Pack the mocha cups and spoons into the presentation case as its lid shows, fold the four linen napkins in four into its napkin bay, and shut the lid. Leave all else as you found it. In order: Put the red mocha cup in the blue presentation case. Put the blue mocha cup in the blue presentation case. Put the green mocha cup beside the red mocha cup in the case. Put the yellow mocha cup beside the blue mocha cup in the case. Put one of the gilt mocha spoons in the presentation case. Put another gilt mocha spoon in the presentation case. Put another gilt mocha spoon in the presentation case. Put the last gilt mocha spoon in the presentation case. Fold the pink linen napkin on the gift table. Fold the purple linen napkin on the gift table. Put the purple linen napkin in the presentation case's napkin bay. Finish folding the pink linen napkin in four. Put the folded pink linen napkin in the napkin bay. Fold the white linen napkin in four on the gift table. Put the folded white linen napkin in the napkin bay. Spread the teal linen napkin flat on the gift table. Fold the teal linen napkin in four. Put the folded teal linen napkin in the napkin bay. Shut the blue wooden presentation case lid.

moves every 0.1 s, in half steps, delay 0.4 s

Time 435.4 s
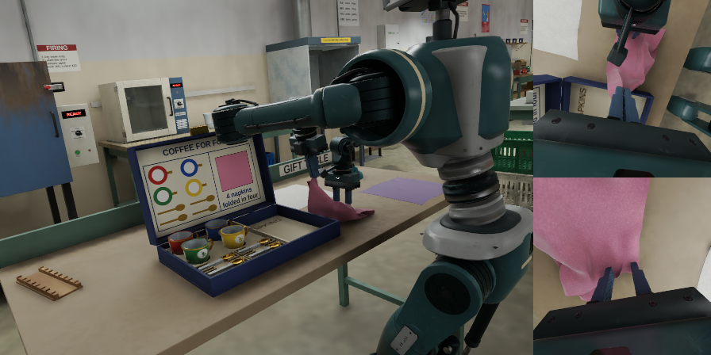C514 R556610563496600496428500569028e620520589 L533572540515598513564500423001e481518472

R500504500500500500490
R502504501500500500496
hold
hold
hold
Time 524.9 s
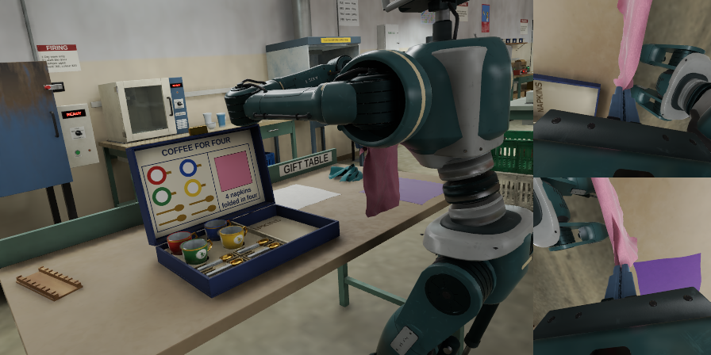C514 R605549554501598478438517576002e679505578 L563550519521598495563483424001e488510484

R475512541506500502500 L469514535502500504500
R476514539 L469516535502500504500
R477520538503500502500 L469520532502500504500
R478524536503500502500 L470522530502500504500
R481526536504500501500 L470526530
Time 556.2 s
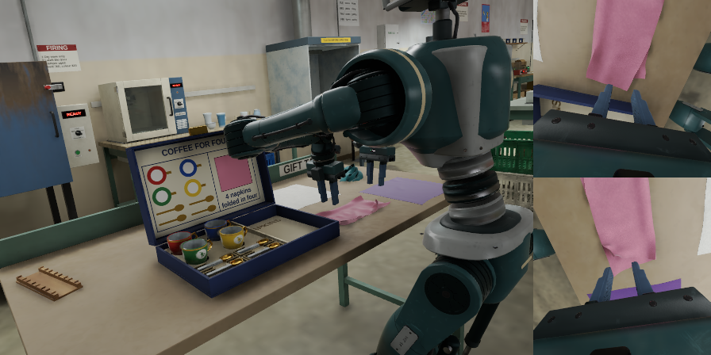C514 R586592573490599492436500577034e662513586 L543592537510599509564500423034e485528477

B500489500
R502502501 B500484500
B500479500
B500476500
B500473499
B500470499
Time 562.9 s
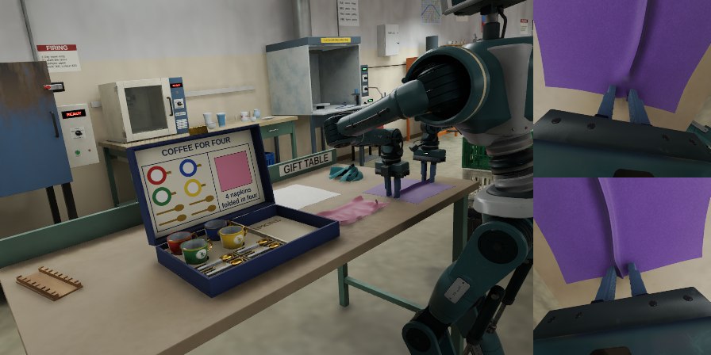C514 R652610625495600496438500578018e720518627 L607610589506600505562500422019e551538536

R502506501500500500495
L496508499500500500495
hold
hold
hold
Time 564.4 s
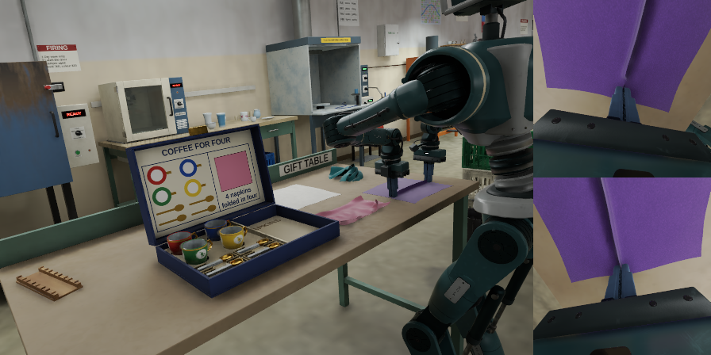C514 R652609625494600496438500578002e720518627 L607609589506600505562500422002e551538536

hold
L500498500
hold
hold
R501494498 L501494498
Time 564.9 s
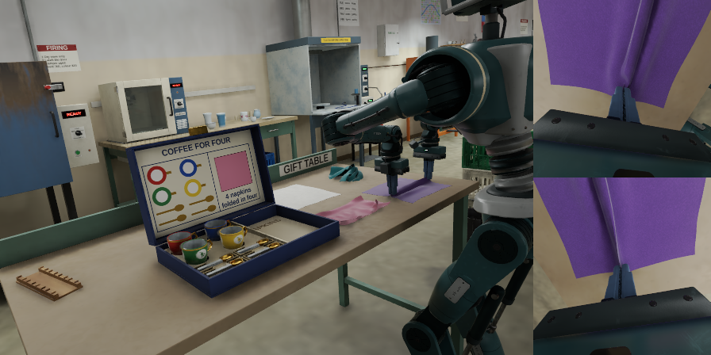C514 R652607625494600496438500578002e721516627 L607607589506600505562500422002e550536536

R502484497498500499500 L502486497498500499500
R505470494497500498500 L505472494
R507460490 L507460490497500498500
R508456486497500498500 L508454486495500496500
R510454483495500496500 L509454482495500496500
R510454480495498496500 L508454479495500496500
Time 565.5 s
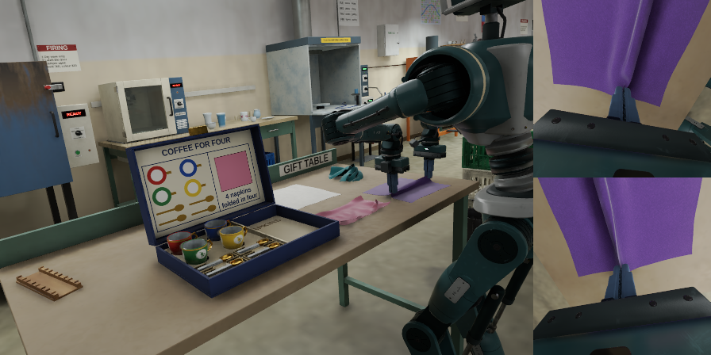C514 R652605624495600495438500578002e722516626 L607605589506600504562500422002e550535536

R509456477495498496500 L509456477495500496500
R509456474496500495500 L511456476494500498500
R510458473495500494500 L512458474494500498500
R511460471494500495500 L511458471495500496500
R513460470495500496500 L514460468494500495500
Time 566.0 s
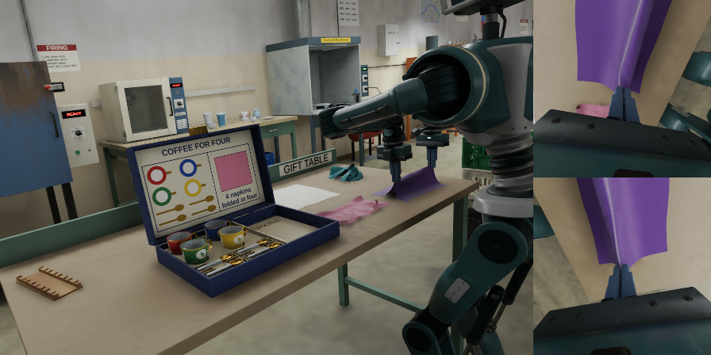C514 R654593621497600492438504578002e727513624 L609593585509600501562495422002e547531536

R515462466495500496500 L515462466494500495500
R516468465494500495500 L518468466494500495500
R517474463494500495500 L519474464494500495500
R519480464494500495500 L517480463494500495500
R514488471495500496500 L514488471
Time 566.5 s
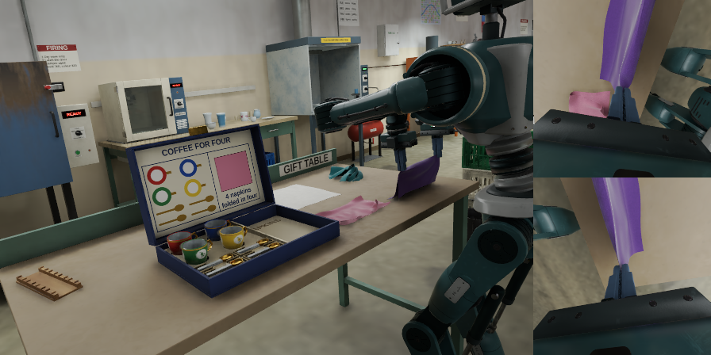C514 R657582613501599488438510578002e730511622 L612582578512599497562490422002e545526535

R510494480497500498500 L510494480497500498500
hold
hold
L500500500
hold
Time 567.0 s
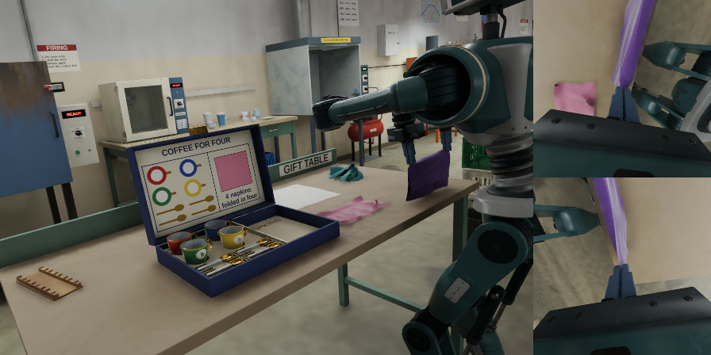C514 R661575604504599483438516577002e733510619 L617576569515599492562484423002e544525534

hold
hold
hold
hold
hold
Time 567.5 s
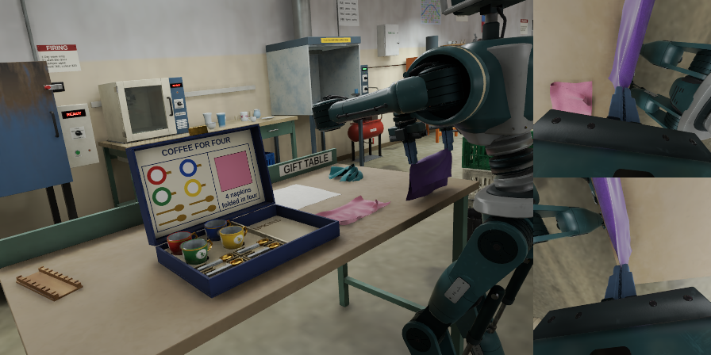C514 R662575603505598483438517577002e734511619 L617575568516598491562483423002e544525534

hold
R499504502 L499504502
R496508505498500499500 L496508505
R493514510 L491514508
R488520513 L488520513498500499500
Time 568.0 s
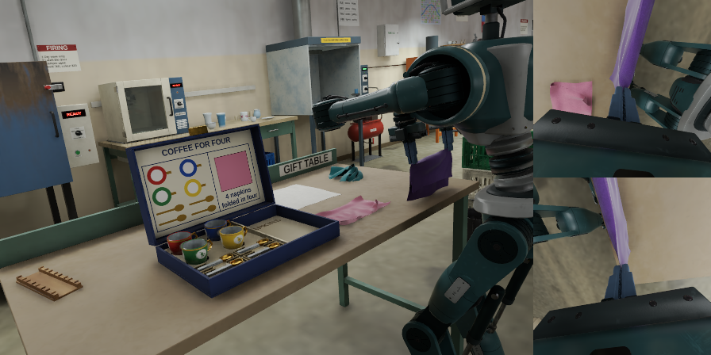C514 R662575603505598483438517577002e734511619 L617575568516598491562483423002e544525534

R485522517 L485524517
R486522519498500499500 L486522519
R485520521e477496518 L485520521498500499500
R483518523498500499500 L482518521
R482516521 L482518521498500499500
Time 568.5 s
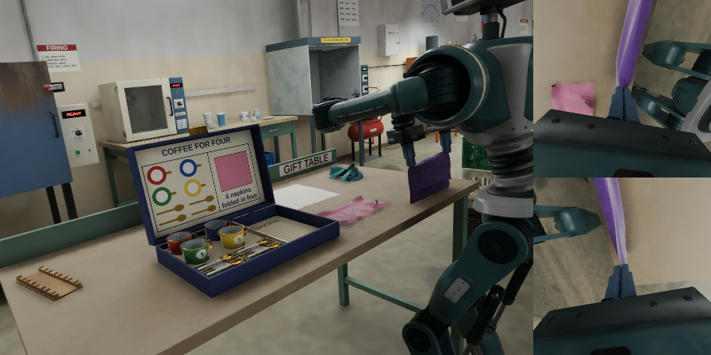C514 R660578605505598482439518577002e731511621 L616578569516598491562483423002e543526533

R482516521498500499500 L482516521498500499500
R483516523500500497500 L482516521497500498500
R483514523497500498500 L482514521497500498500
R481514523497500498500 L482514521497500498500
R481512523497500498500 L482512524498500496500
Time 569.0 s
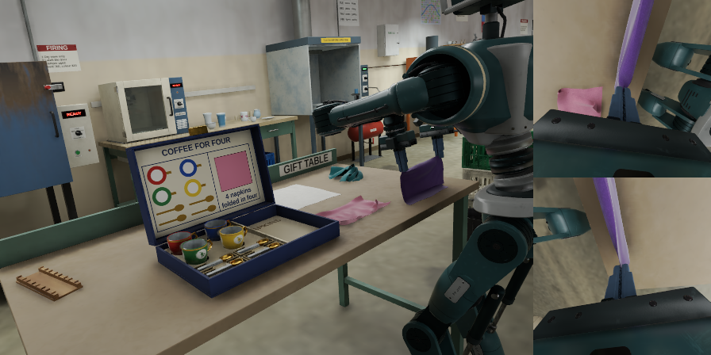C514 R656583610506598480439519577002e725511625 L611583575517598489562481424002e544528533

R481512523497500498500 L482512524498500496500
R482512524497500498500 L481512523497500498500
R483514523497500498500 L482514521497500498500
R483514523495500496500 L482514521497500498500
R482514521495500496500 L482514521495500496500
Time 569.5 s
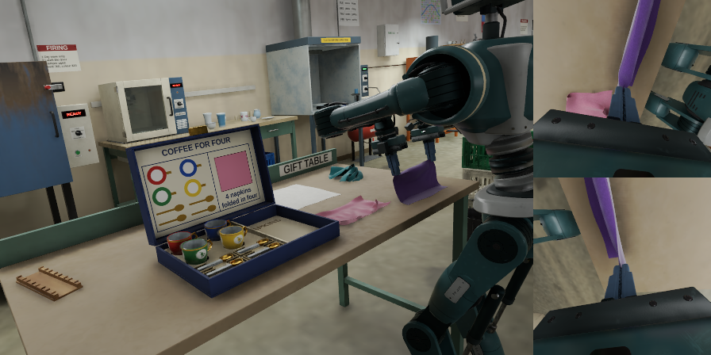C514 R651587616509597478439523576002e718512628 L607587581520597487561477424002e544530533

R482514521495500496500 L482514521495500496500
R483516523495500496500e467498511 L482516521495500496500
R483516523496500495500e466502509 L483516523495500496500
R482514521496500495500e467508508 L483516523495500496500
R483518520495500496500e467506508 L483516520495500496500
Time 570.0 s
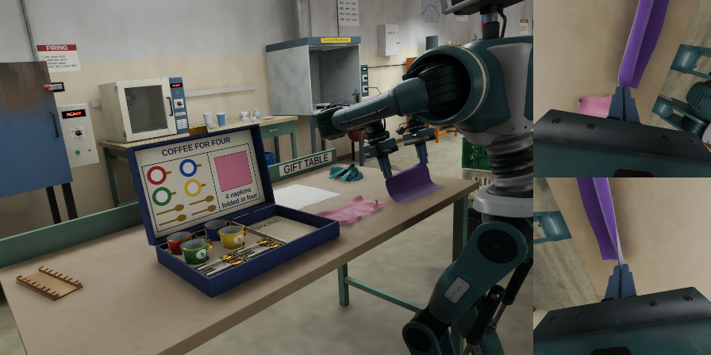C514 R647591622511596474440527575002e711513631 L602591587522596483560473425002e546531534

R485518521495500496500e468508506 L484520518494500495500
R485518521494500495500 L484520518495500494500
R484518518494500495500 L485518521495500494500
R484520518494500495500 L484520518495500496500
R486520519495500496500 L484518518495500496500
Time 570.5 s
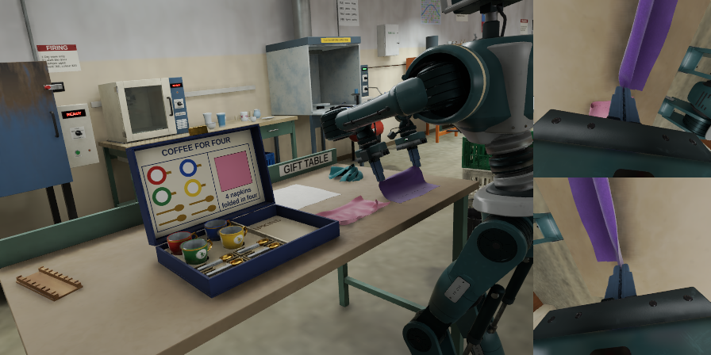C514 R642595628515594470441533574002e702514634 L597595592526594479559467426002e550533537

R486520519495500496500 L484520518495500496500
R487520518495500496500 L487520518494500495500
R487520515495500496500 L488520516495500496500
R490514513498500496500 L490516513497500498500
R494510508498500496500 L492510507
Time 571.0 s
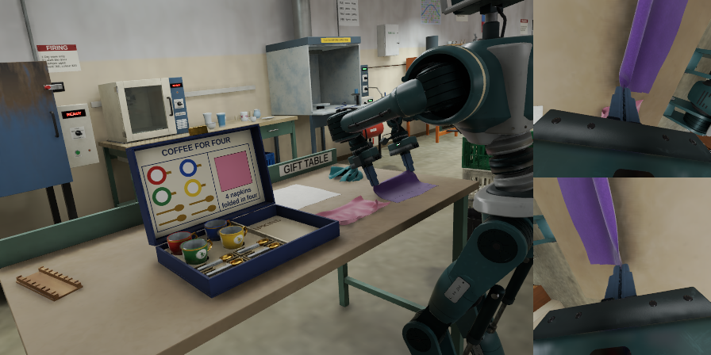C514 R638601633519592465443540572002e693518635 L593600597530592474557460428002e556535541

hold
hold
L499500502
hold
hold
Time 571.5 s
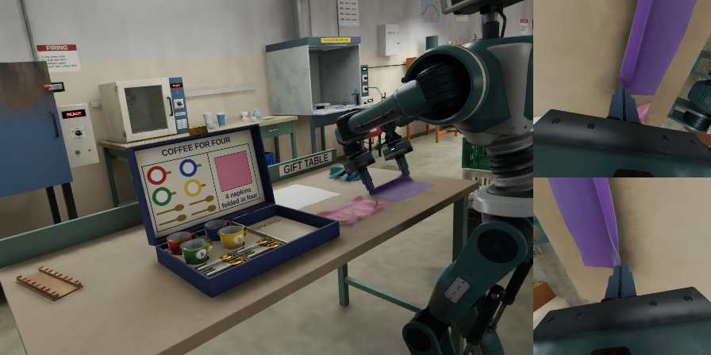C514 R635605637522590461444544570002e686521635 L590605601533589470556456430002e563537545

R500502500500500500516 L500502500498500499516
R500504500 L500504500
R500506500 L500504500500500500500
L500504500
R500502500
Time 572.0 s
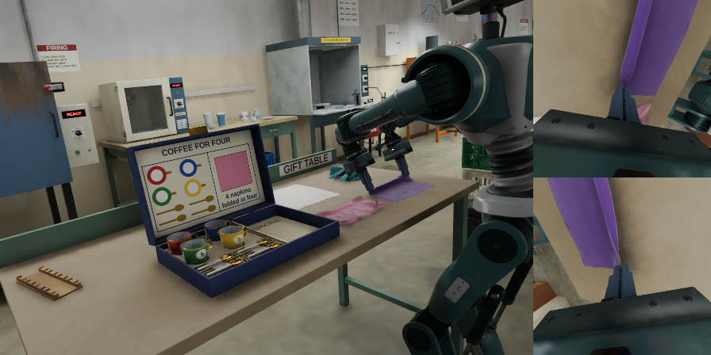C514 R635605637522589461444544570002e685522635 L590605601533590470556456430002e563537545

hold
hold
hold
R498502503502500501500 L499502502
R495502506 L496502505503500502500
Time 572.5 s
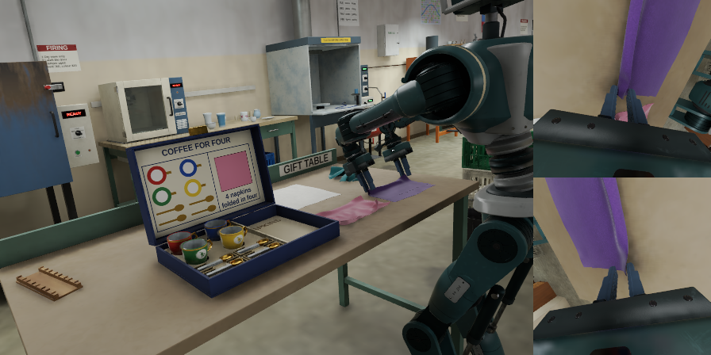C514 R635606637522589461444544570018e685522634 L590606601533589470556456430018e564537546

R493504510505500504500 L493504510505500504500
R488504513506500505500 L487504515506500505500
R487504518508500506500 L487504518508500506500
R484504518508500509500 L487502518508500509500
R487502518508500509500 L485502517508500509500
R489496514508500506500 L488498516508500506500
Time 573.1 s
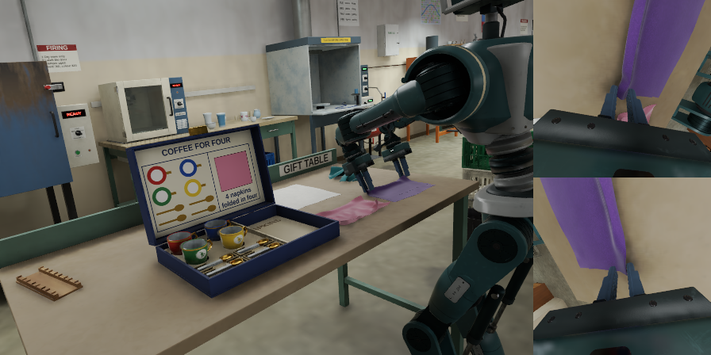C514 R634607638521591463443542571018e685522634 L589607603532591472557458429018e564537546

R492486511508500506500 L492488511508500506500
R495478504506500505500 L495478506506500505500
R500472500506500505500 L498470499506500505500
R504468498506500505512 L504468495506500505512
R508466489508500506500 L508466489508500506500
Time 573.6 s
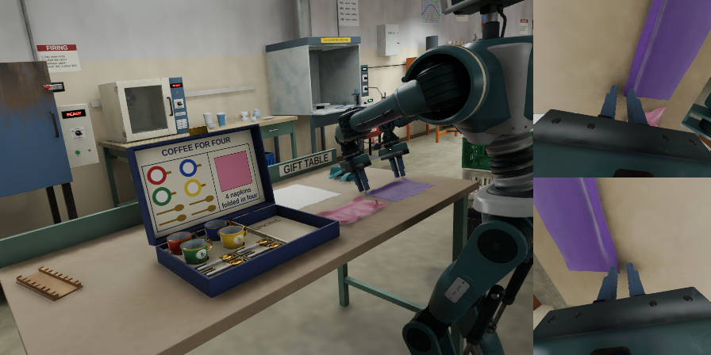C514 R630607643515594470441533574018e685522634 L586607607526594479559467426018e564535546

R514466481511500508500 L516466482510500507500
R519466477511500508500 L517466477510500510500
R519468477510500510500 L518470476510500510500
R515476483507500508500 L514476481508500506500
R510486487505500504500 L511486488505500504500
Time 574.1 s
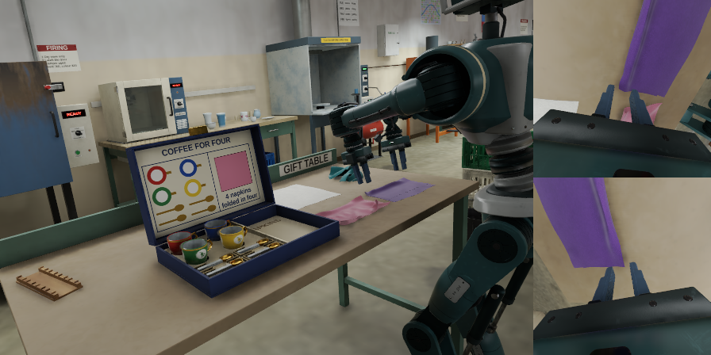C514 R631599641510597477440524576030e691517635 L586599606521597486561476424030e557532543

R504494495 L505494496
R501498498e499490502
Re497492500
hold
L500498500
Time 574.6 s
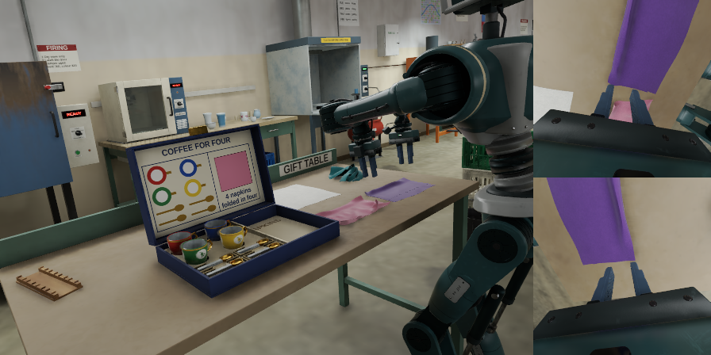C514 R635592637504599484438515577030e703513634 L590592601515599493562485423030e549528538

hold
hold
R502500494502496501518 L498500503500496500518
R505500486503490502500 L498498509500490503500
R512498474505482504500 L498498516502482507500
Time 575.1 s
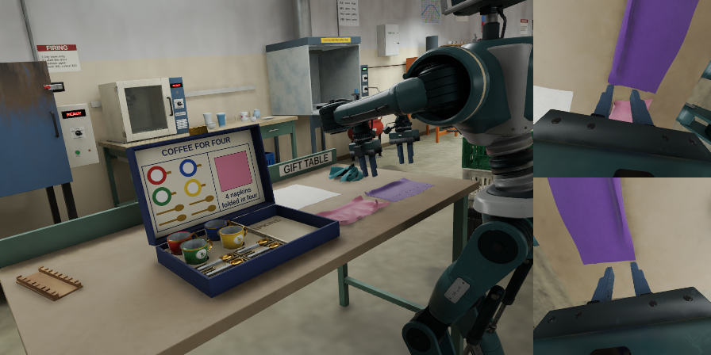C514 R635592637504599484438515577030e702512634 L590592601515599493562485423030e549528538

R516498465506474505500 L497498520504474508500
R518498459506470505500 L495498524504470508500
R516496457508468506500 L494496525503470510500
R516496457508468506500 L495496526503468510500
R516498455508468506500 L497496525503468510500
R515498456506468505500 L497496525504468511500
